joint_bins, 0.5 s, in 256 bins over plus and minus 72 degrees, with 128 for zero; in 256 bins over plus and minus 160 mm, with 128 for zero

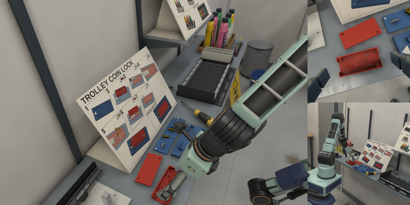R joints -13 31 8 108 132 -28 82, 591 108 59, 42 -16 -90, -39 -92 -2, 138. Torso joints 305. Camera 585 472 615, 11 -78 -61, -99 -12 -3

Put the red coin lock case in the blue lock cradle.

128 131 129 127 128 127 127 255 128
